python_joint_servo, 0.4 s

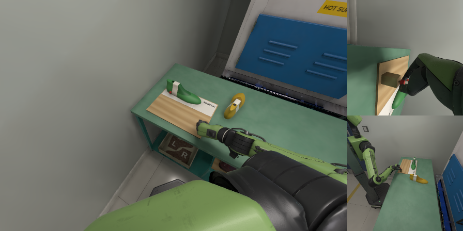R joints -42 60 134 -20 -21, 379 -264 73, 77 -28 -58, 33 94 -1, 4, tips 15 31 124, 16 57 125, 7 44 67, -10 41 59. Torso joints 679. Base. Camera 118 -23 632, 53 -18 -83, -31 -95 0
arm.servo_j([-0.738, 1.043, 2.339, -0.354, -0.370])
arm.gripper.move(0.004)
arm.move_thumb(0.015, 0.031, 0.124)
arm.move_index(0.016, 0.057, 0.125)
arm.move_middle(0.007, 0.044, 0.067)
arm.move_ring(-0.010, 0.041, 0.059)
torso.move(0.679)
base.move(0.000, 0.000, 0.000)

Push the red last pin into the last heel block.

arm.servo_j([-0.739, 1.044, 2.341, -0.356, -0.369])
arm.gripper.move(0.001)
arm.move_thumb(0.015, 0.037, 0.123)
arm.move_index(0.017, 0.051, 0.123)
arm.move_middle(0.007, 0.044, 0.066)
torso.move(0.724)
